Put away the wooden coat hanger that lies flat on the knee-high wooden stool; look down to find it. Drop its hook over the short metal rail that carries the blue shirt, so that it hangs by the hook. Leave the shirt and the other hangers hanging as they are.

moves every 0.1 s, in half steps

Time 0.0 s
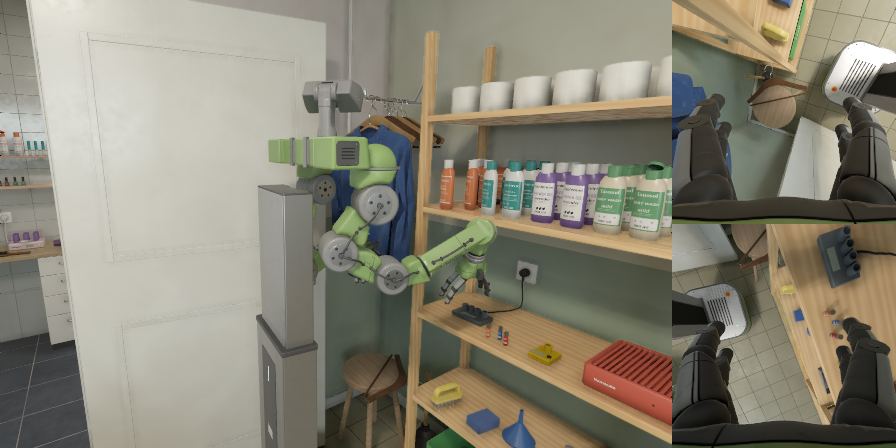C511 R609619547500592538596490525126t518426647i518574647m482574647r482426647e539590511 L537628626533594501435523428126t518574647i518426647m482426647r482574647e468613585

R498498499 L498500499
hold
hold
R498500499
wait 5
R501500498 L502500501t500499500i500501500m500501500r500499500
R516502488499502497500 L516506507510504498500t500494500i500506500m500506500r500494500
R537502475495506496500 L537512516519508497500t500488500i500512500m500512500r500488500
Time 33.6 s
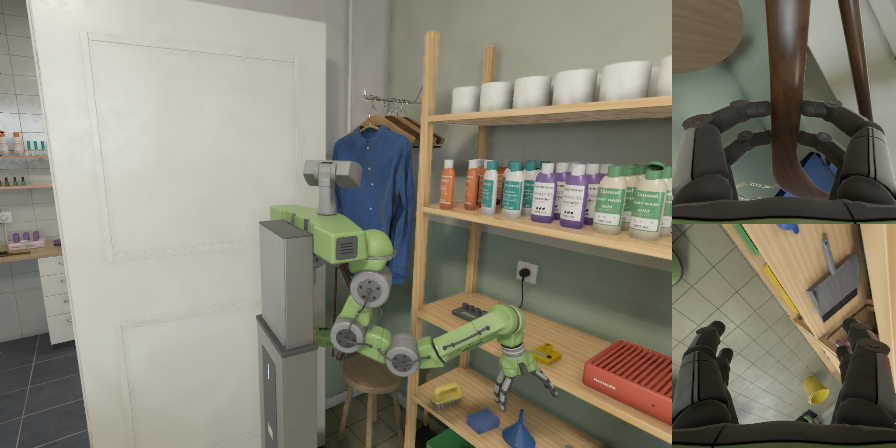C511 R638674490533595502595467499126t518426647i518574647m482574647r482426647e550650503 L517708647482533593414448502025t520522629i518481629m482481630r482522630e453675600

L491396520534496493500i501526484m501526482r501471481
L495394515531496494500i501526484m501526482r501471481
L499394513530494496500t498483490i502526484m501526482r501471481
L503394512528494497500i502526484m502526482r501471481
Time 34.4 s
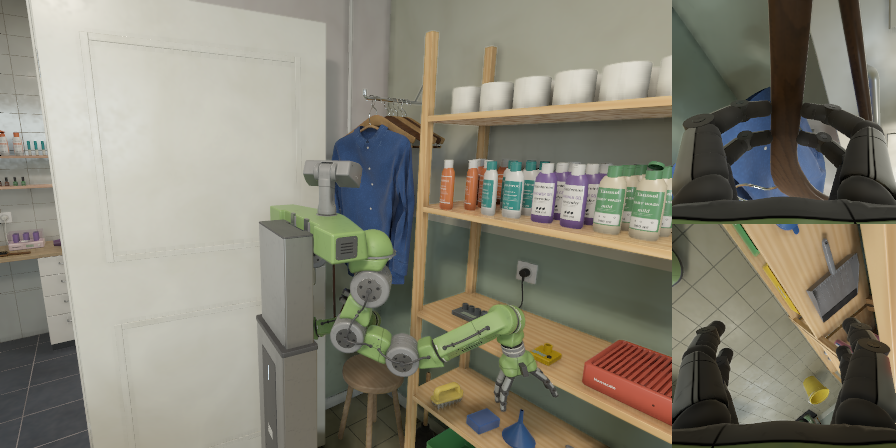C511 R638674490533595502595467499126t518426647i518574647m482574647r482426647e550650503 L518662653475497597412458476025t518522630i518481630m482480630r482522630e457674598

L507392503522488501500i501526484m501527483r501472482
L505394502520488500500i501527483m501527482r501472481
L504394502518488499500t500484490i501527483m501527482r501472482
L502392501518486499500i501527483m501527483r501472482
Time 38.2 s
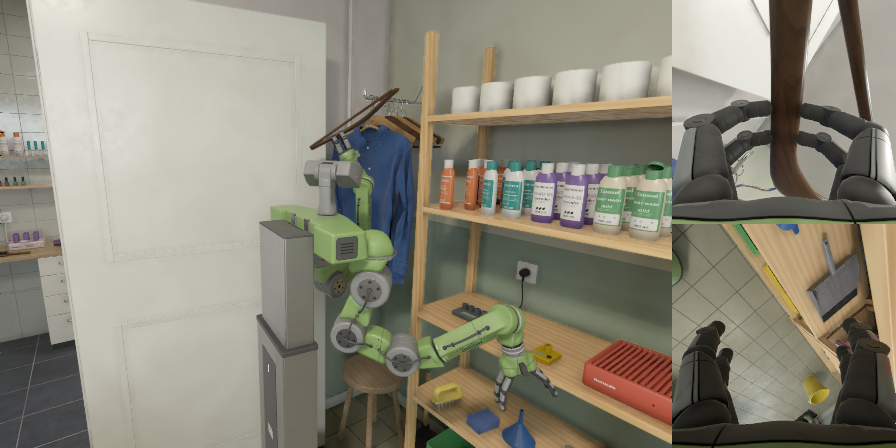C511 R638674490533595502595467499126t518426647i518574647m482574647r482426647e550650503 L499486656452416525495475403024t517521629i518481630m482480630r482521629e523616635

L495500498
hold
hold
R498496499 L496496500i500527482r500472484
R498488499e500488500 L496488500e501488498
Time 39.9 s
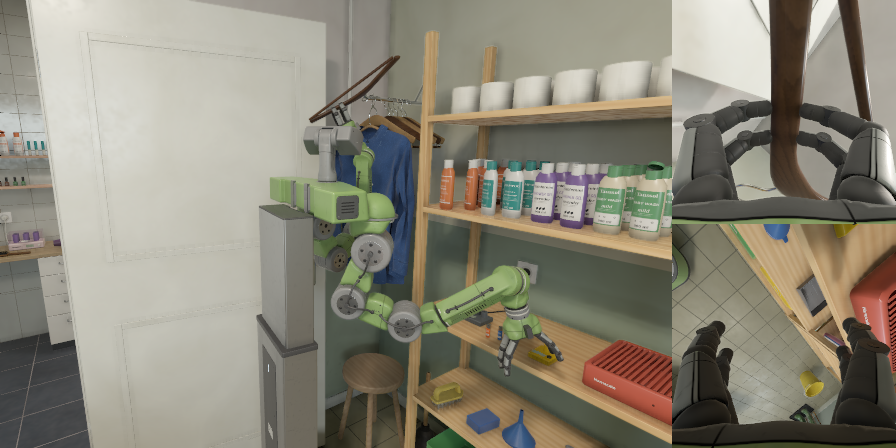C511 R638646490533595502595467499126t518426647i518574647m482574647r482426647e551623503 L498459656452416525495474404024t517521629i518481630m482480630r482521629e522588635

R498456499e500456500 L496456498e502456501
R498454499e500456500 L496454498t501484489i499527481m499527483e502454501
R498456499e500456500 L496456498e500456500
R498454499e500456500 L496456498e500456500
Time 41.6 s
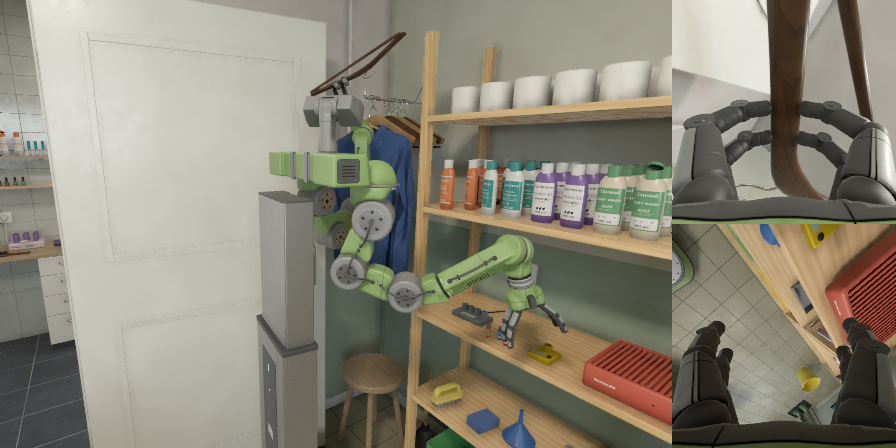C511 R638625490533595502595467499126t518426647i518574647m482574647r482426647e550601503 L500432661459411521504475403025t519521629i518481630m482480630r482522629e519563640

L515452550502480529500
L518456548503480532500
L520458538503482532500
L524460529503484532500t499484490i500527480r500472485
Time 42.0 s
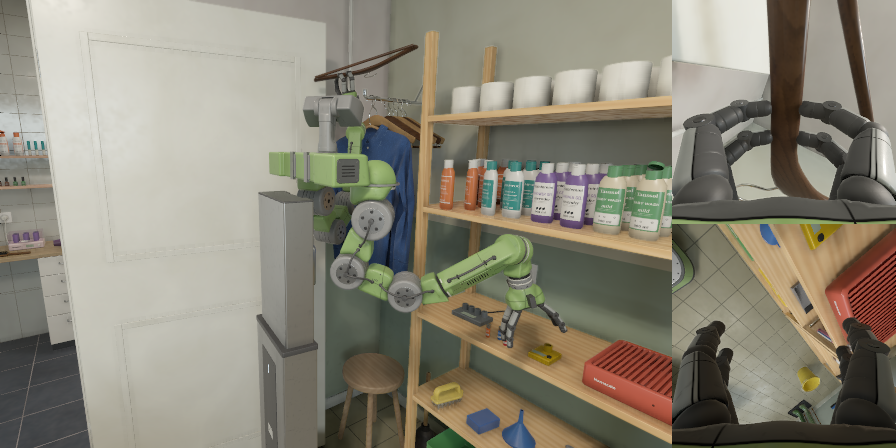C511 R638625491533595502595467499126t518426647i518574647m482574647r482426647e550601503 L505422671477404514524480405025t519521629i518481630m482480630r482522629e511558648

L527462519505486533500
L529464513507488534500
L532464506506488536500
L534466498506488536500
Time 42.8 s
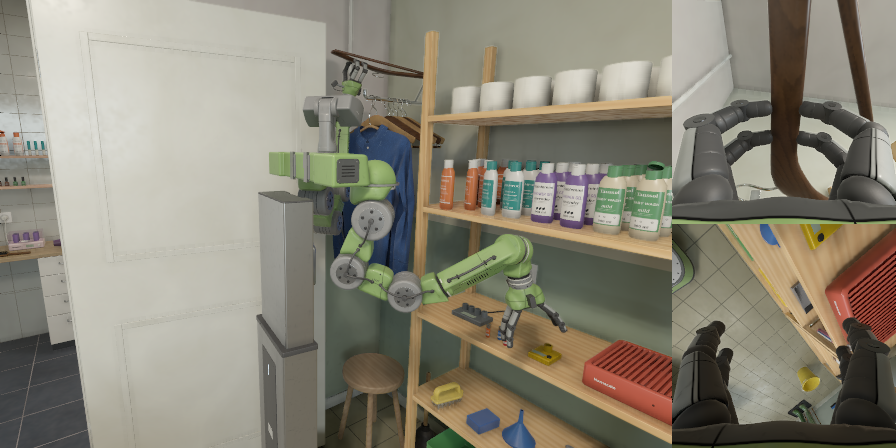C511 R638625491533595502595467499126t518426647i518574647m482574647r482426647e550601503 L522409674525403507545506411025t519521629i518481630m482480630r482522630e501544655

L538472473507488534500
L537472471504488535500
L536474468502486534500
L534476463502486534500
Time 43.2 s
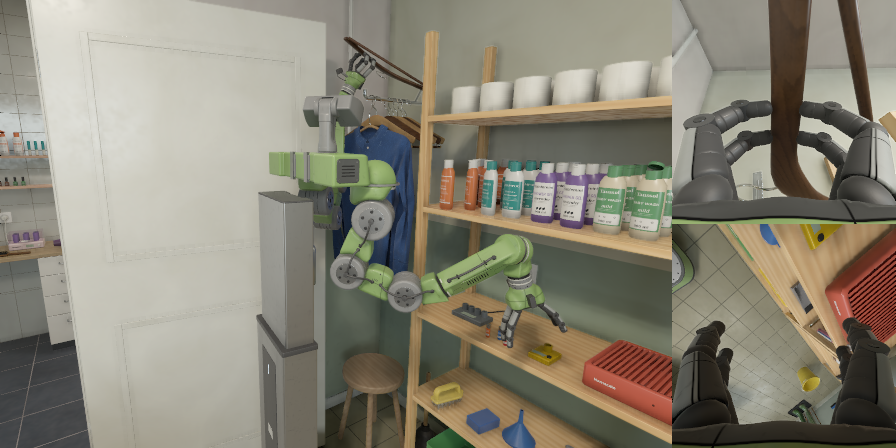C511 R638625491533595502595467499126t518426647i518574647m482574647r482426647e550601503 L532404669548413507550520416025t519522629i518481630m482480630r482522630e497534653

L531480459501484533500
L529480456498484534500
L526482452494482532500
L523484449492482532500
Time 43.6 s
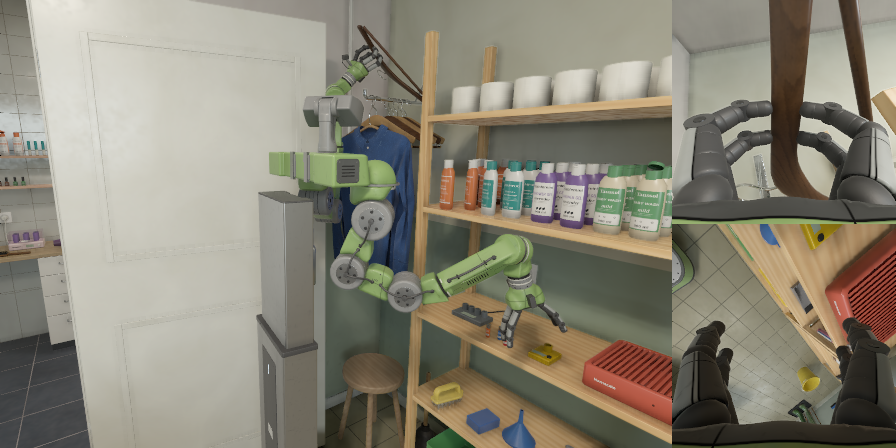C511 R638625491533595502595467499126t518426647i518574647m482574647r482426647e550601503 L538401663565425514553531421025t519522629i518481630m482481630r482522630e495523646

L519488447493482530500
L516492446491480529500
L510498448490478528500
L506500448488478527500e513446447
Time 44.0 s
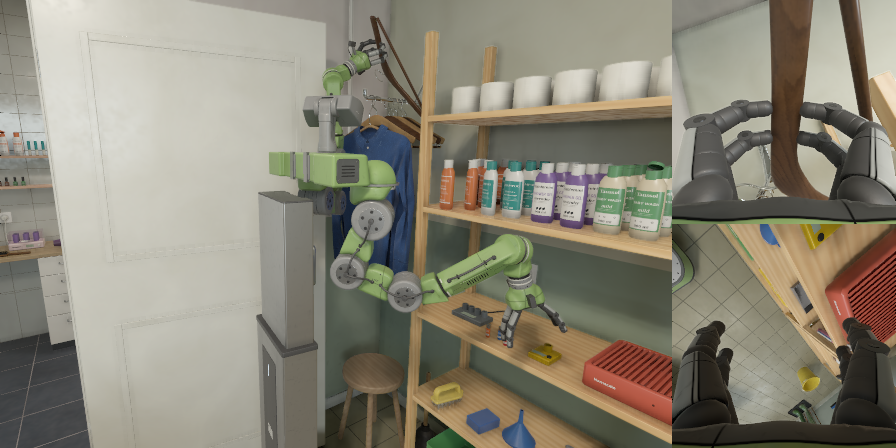C511 R638625490533595502595467499126t518426647i518574647m482574647r482426647e550601503 L544400653577444531557538427025t518522629i518481630m482481630r482522630e496512636

Re503502499 L502504452486478527500
L496506459484478526500
L499510473486482522500
L502506486490486517500
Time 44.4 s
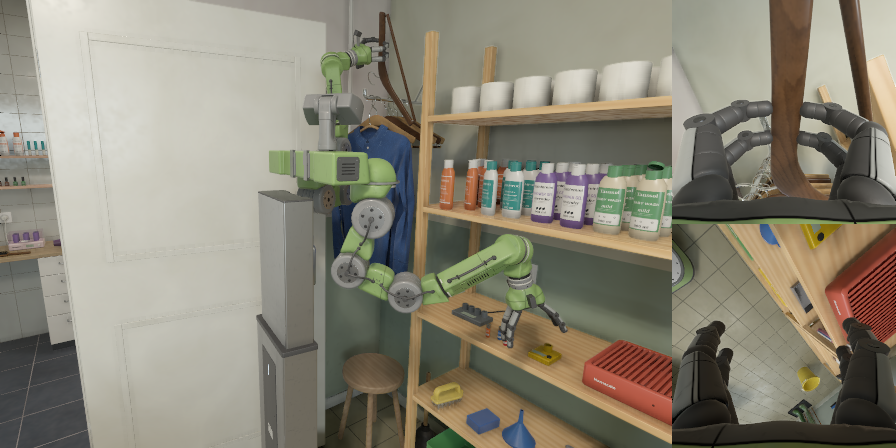C511 R638625490533594502594467499126t518426647i518574647m482574647r482426647e550601503 L545402646580463548560542432025t518522629i518481630m482481630r482522630e499502624

Re500502500 L500504496494492508500e518482480
hold
R497498501 L495500502500500500500
L495498502
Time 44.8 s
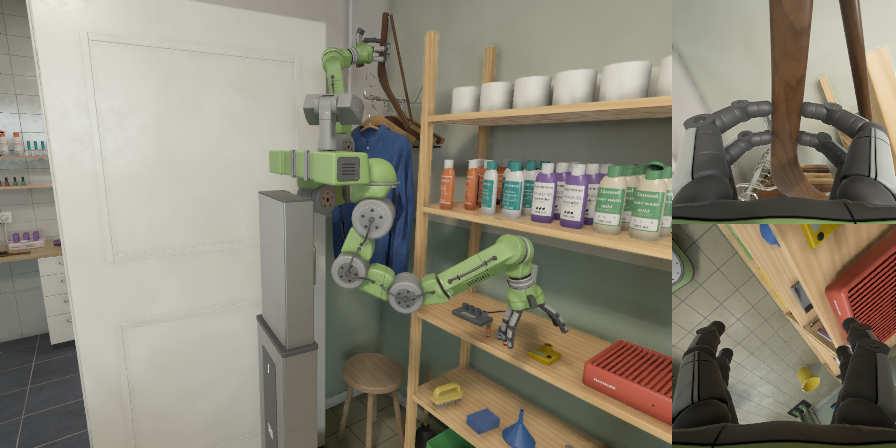C511 R638625490533594502595467499126t518426647i518574647m482574647r482426647e550601503 L545403645579467552561542433025t518522629i518481630m482481630r482522630e501500621

hold
L498496499
L514494508502500501500
L534492522503500503500
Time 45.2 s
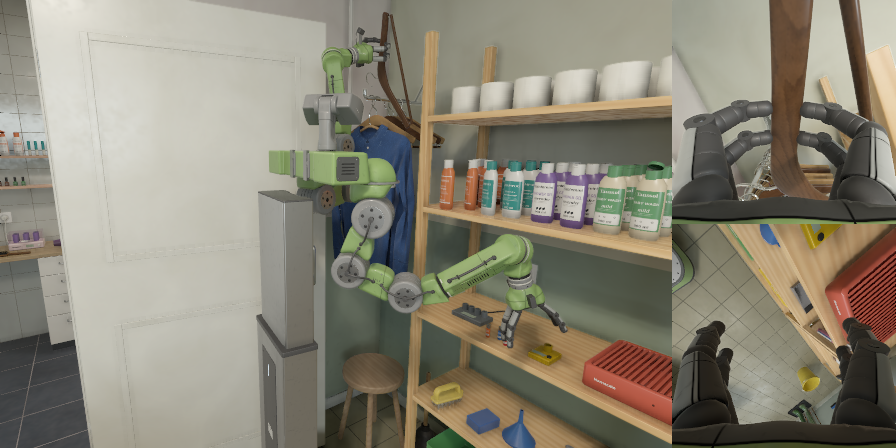C511 R637625490533594502595467499126t518426647i518574647m482574647r482426647e550601503 L546402647580468551561543433025t518522629i518481630m482481630r482522630e502499622

L552490534505498504500
L564488542504498506500
L570492544506498507500
L570498544507496510500
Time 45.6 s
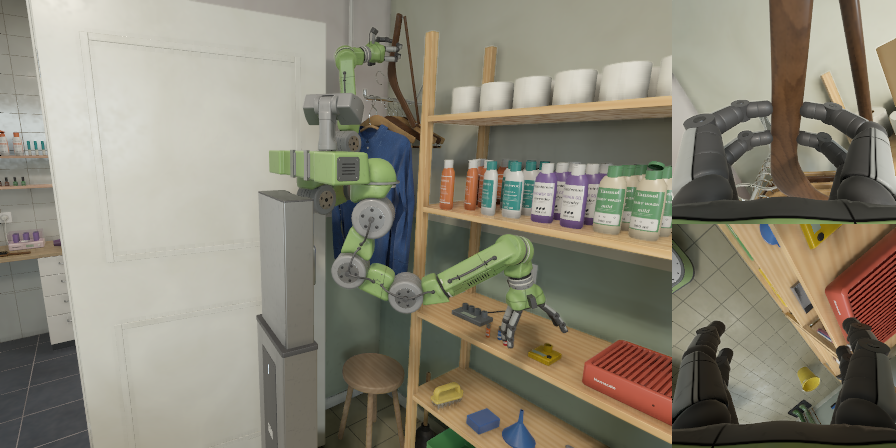C511 R638625490533595502595467499126t518426647i518574647m482574647r482426647e550601503 L560401655581470551559548435025t518522629i518481630m482481630r482522630e508496623

L564506542510494513500
L561516540510492517500
L548526535510490522500
L536532532511488525500
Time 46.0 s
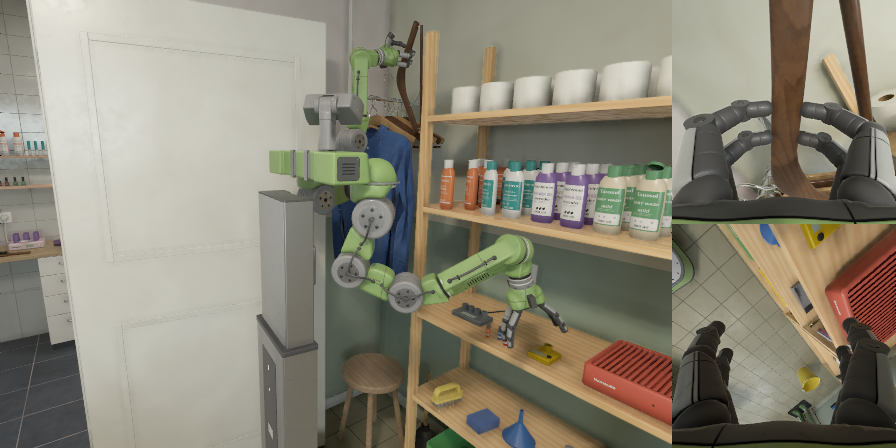C511 R638625490533595502595467499126t518426647i518574647m482574647r482426647e550601503 L574404665581478554555560442025t518522629i518481630m482481630r482522630e514494624

L524534529513488525500
L516536529513488525500
L509538528514488524500
L507542529514490524500
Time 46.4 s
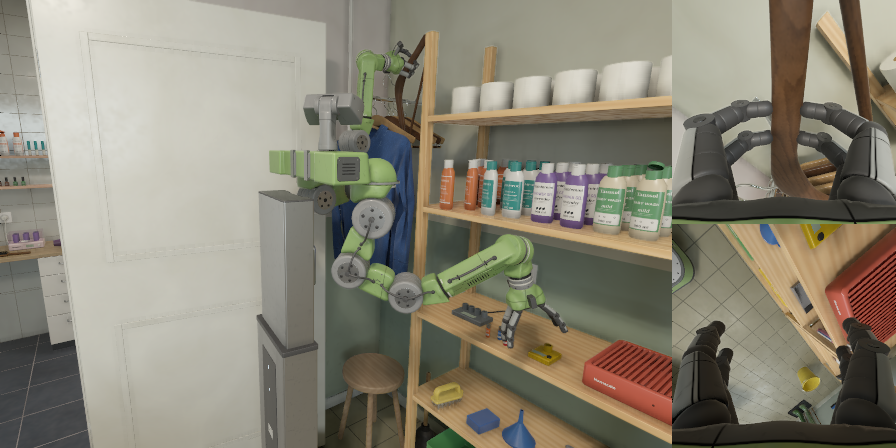C511 R638625490533595502595467499126t518426647i518574647m482574647r482426647e550601503 L578413671579488560547574453025t518522629i518481630m482481630r482522630e517496625

L504544530515490524500
L504548530515490524500
L503554528516490523500
L501556522516490523500
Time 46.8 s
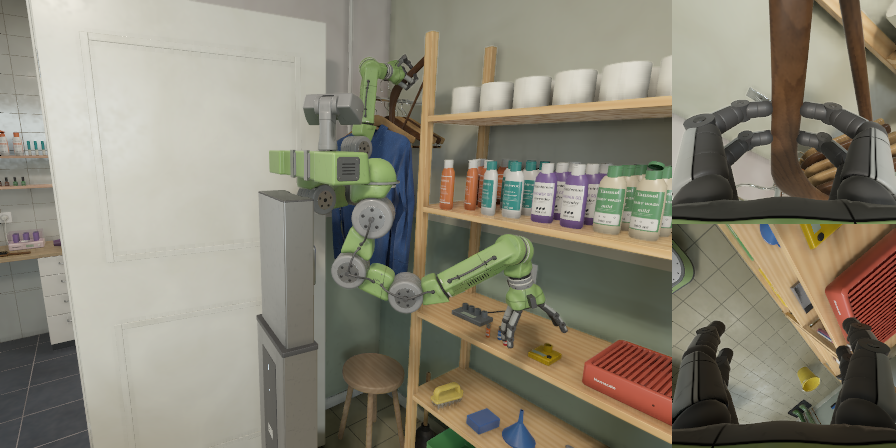C511 R638625490533595502595467499126t518426647i518574647m482574647r482426647e550601503 L580424678576494564536586465025t518522629i518481630m482481630r482522630e519502627

L502560516517492521500
L502560510515494520500
L502562505515494520500e522558510
L499562502516496518500
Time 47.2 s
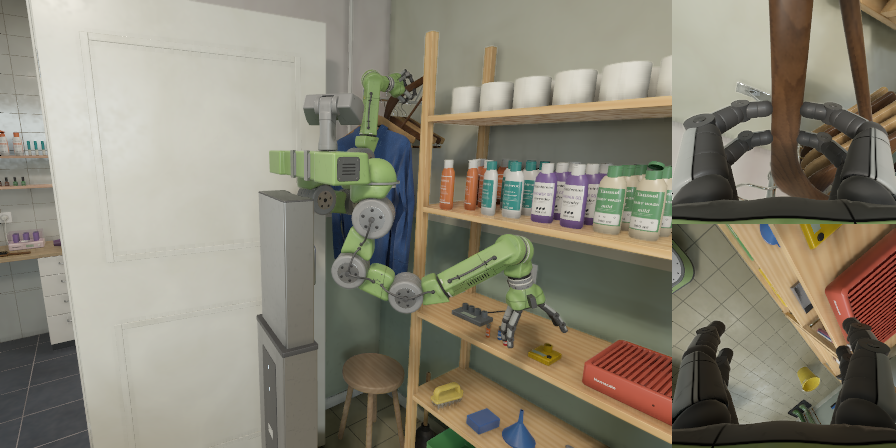C511 R638625490533595502595467499126t518426647i518574647m482574647r482426647e550601503 L581437681573497568524594477025t518522629i518481630m482481630r482522630e523514629

Re498494499 L499564502516500518500
L496562500516502518500
L491562500518502519500
L489558500518502519500
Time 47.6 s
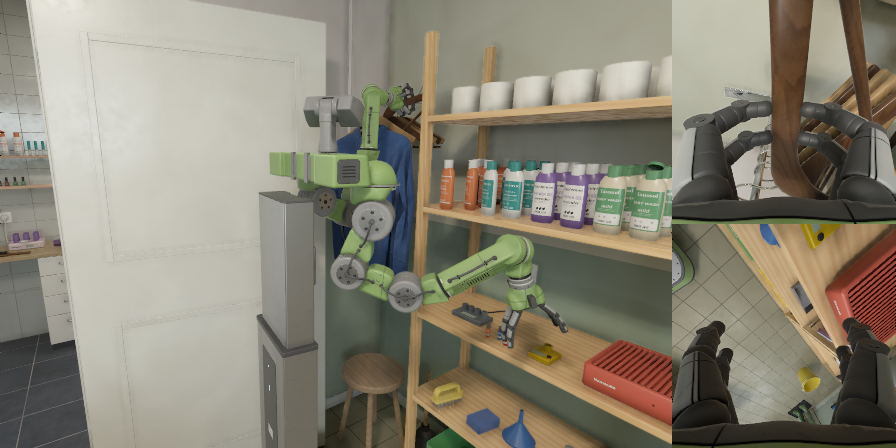C511 R638625490532595502595468499126t518426647i518574647m482574647r482426647e550601503 L581449681574499568513598487025t518522629i518481630m482481630r482522630e524527631

L492546499513502515500
L495532498
L497520497501502503500
L497514497
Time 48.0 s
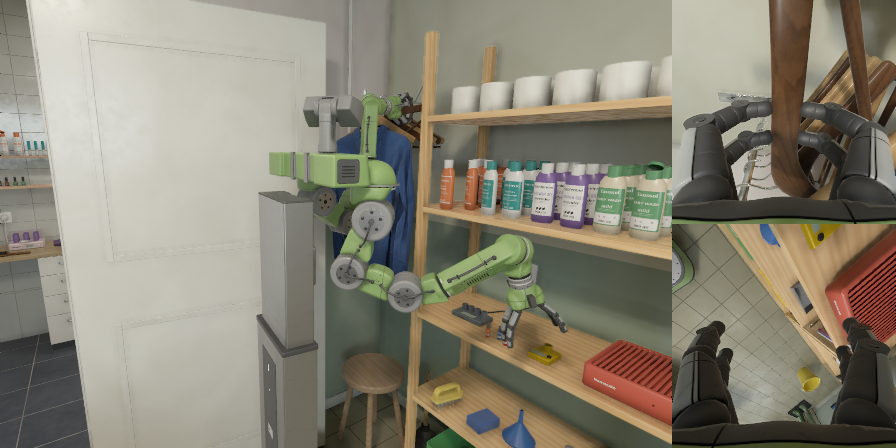C511 R638625490533595502595467499126t518426647i518574647m482574647r482426647e550601503 L580458681575499567505600495025t518522629i518481630m482481630r482522630e523535631

L496506498
hold
L496498500501500503500
hold
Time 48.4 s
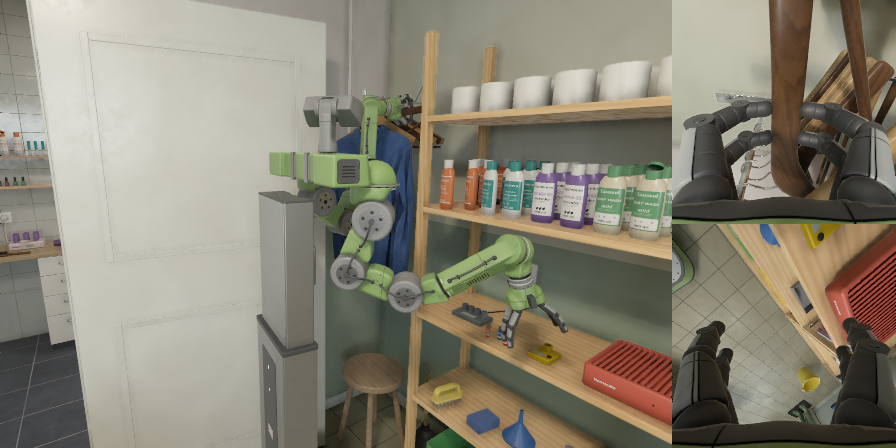C511 R638625490533595502595467499126t518426647i518574647m482574647r482426647e550601503 L580460681575500566504600495025t518522629i518481630m482481630r482522630e523536631

L496498498
hold
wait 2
L497498497
hold
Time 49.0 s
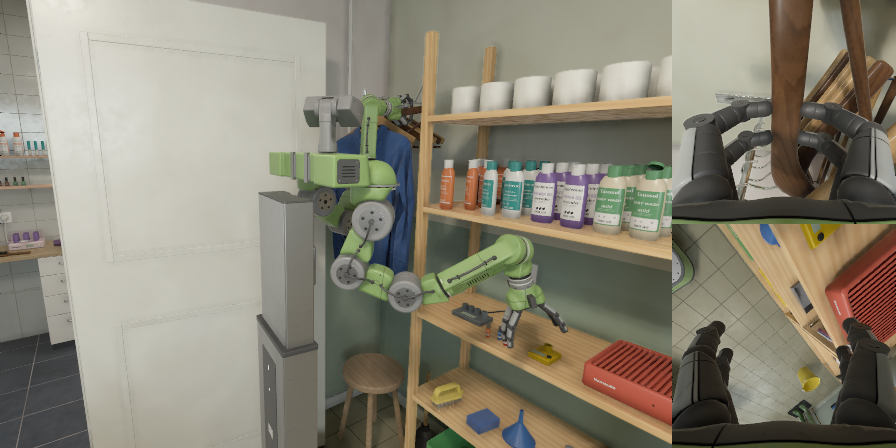C511 R638625490533595502595467499126t518426647i518574647m482574647r482426647e550601503 L580460680575500566504600495025t518522629i518481630m482481630r482522630e523535631

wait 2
Lt500491496i500515492m500515493r500484493
Lt500499500i500501500m500501500r500499500
Lt500501500i500499500m500499500r500500501
Lt500502500i500499500m500498500r500501500
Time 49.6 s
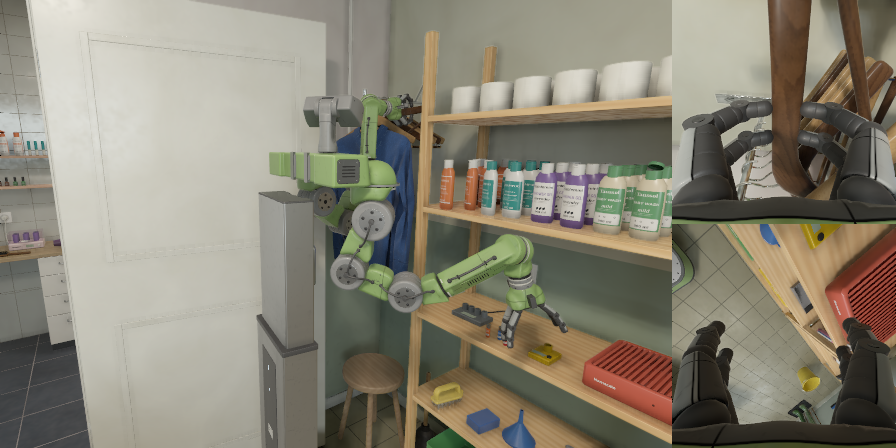C511 R638625490533595502595467499126t518426647i518574647m482574647r482426647e550601503 L580460680575500566504600495027t518523630i518480630m482480630r482524631e523535631

Lt500502500i500498500m500498500
Lt500503500i500498500m500497500r500502499
Lt500505500i500493500m500493500r500506499
Lt500504500i500493500
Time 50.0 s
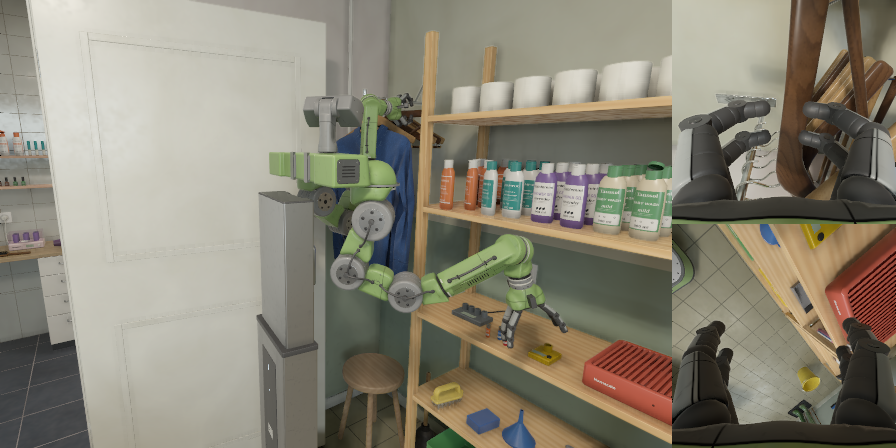C511 R638625490533595502595467499126t518426647i518574647m482574647r482426647e550601503 L580460680575500566504600495033t518527630i518478630m482477630r482526631e523535631

Lt500502501r500502500
Lt500500501
hold
hold
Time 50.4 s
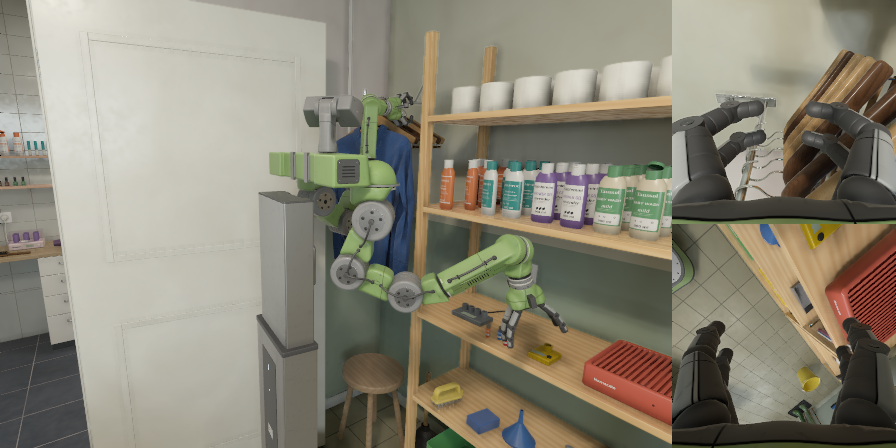C511 R638625490533595502595467499126t518426647i518574647m482574647r482426647e550601503 L580460680575500566504600495040t518529631i518472630m482472630r482528630e523535631

L493498497t500503500i500496500m500496500r500503500
L487498490
Re502498501 L480498482r500503500e504504500
Re502496501 L470496474e506504501
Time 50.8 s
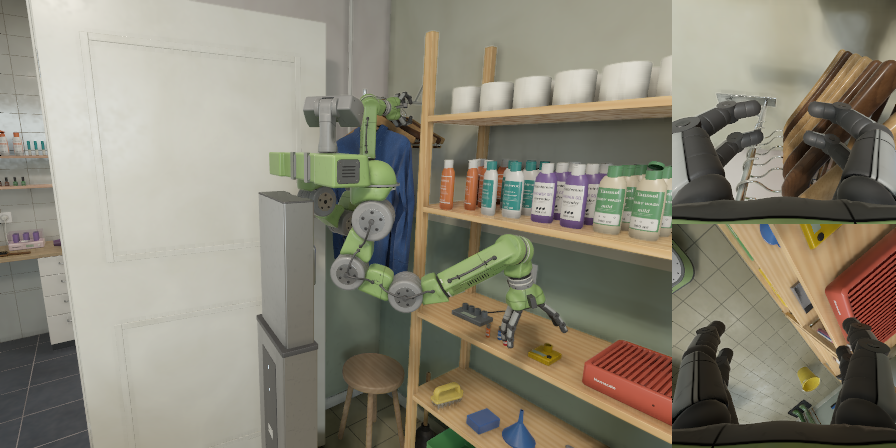C511 R638625490533595502595467499126t518426647i518574647m482574647r482426647e550600503 L578460678575500566504600495046t518531631i518469630m482469630r482531630e523536631

Re500496500 L461490465501500498500e507500499
L453482457504500495500
L446474449508500493500t500504506i500494508m500494508r500506508
L440468443509500489500t500509512i500488515m500488515r500512515
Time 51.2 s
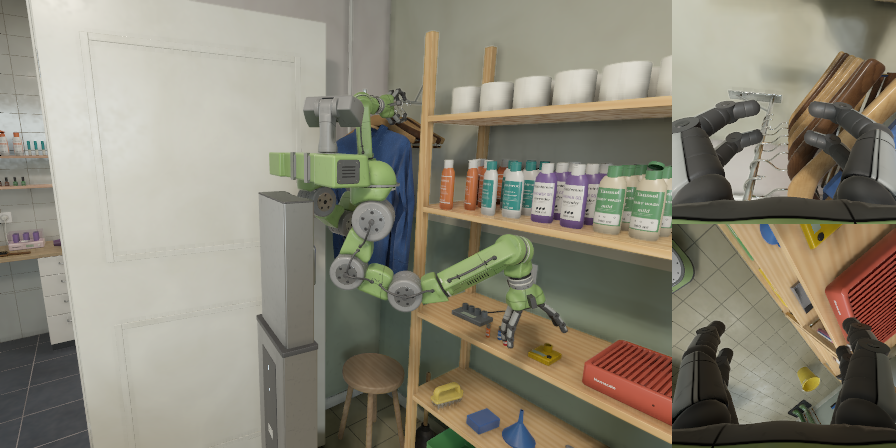C511 R638625490533595502595467499126t518426647i518574647m482574647r482426647e550600503 L571457671575497566506600498047t518532631i518468631m482468631r482531631e523536629

Re502498501 L437464439512500488500t500513515i500491513m500491513r500509513e516494494
Re502496501 L438462442513500486500t500510510i500492508m500492508r500508508e526490501
L448466450512500488500r500504503e520486496
L460474462509500491500e509488489
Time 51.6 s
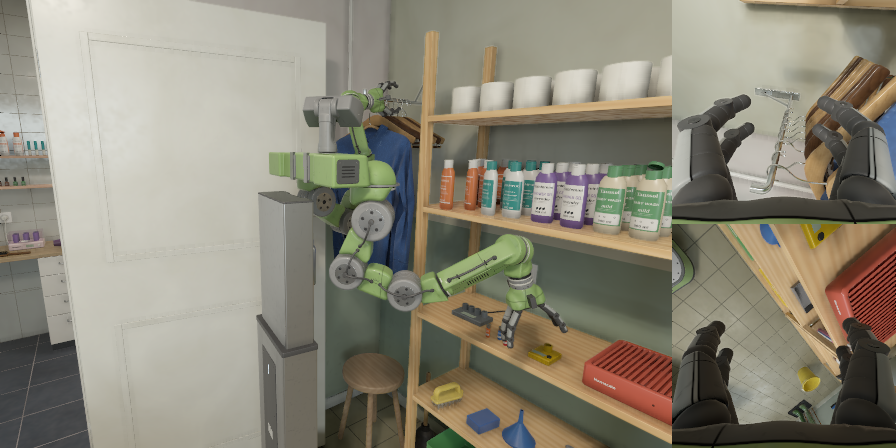C511 R638625490533595502595467499126t518426647i518574647m482574647r482426647e550600503 L557449657574483565516598508075t519545647i518455646m482455646r482545646e526534627

L471482476
L484490491502500496500
L493498497501500498500
hold
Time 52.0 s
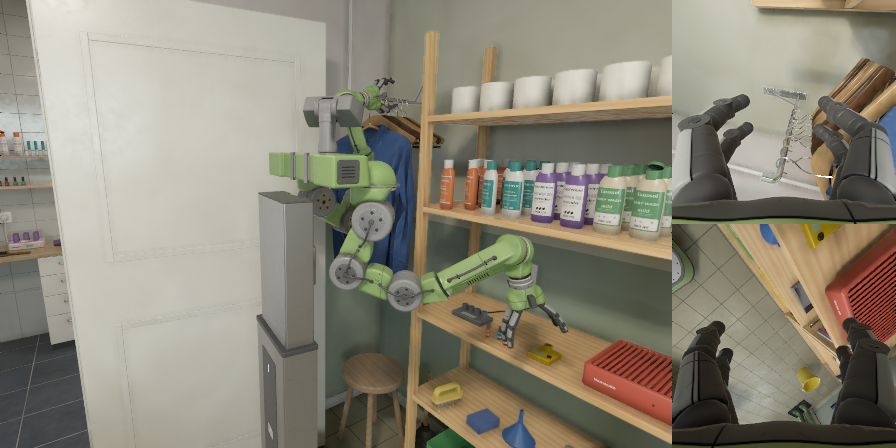C511 R638625490533595502595467499126t518426647i518574647m482574647r482426647e550600503 L554446654573479565519598510076t519546647i518454646m482454646r482546646e526533626

hold
hold
hold
L496498500
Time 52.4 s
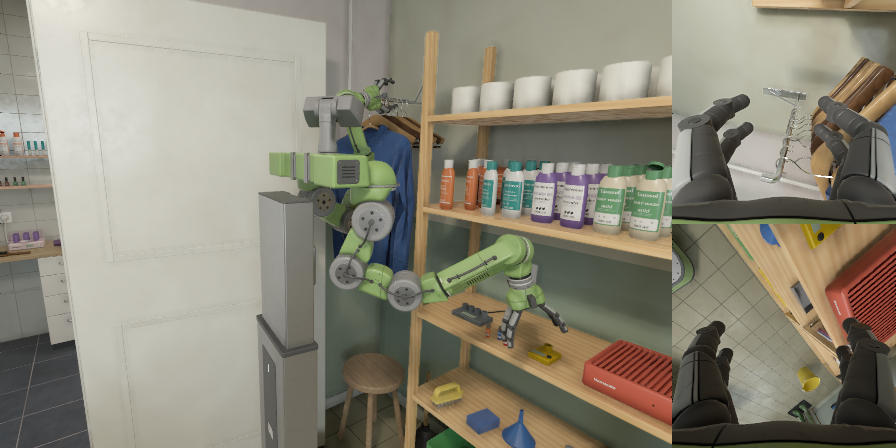C511 R638625490533595502595467499126t518426647i518574647m482574647r482426647e550600503 L554447654573479565519598510076t519546647i518454646m482454646r482546646e527533626

hold
hold
hold
hold
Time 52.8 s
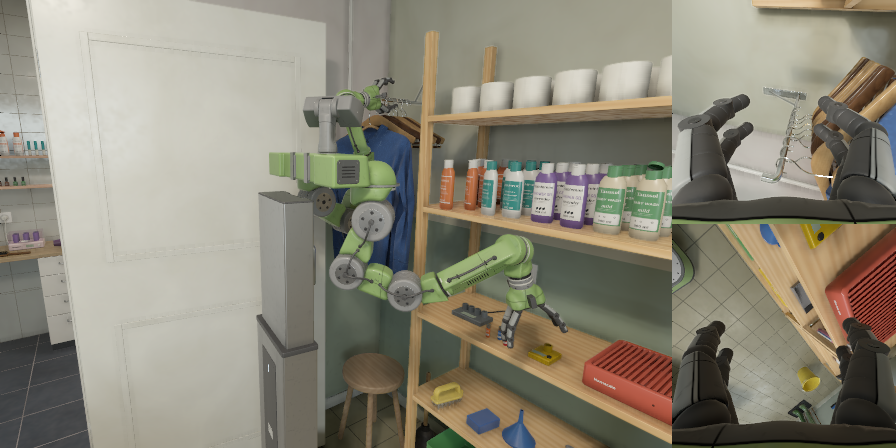C511 R638625490533595502595467499126t518426647i518574647m482574647r482426647e549600503 L554447654573479565519598510076t519546647i518454646m482454646r482546646e526533626

done
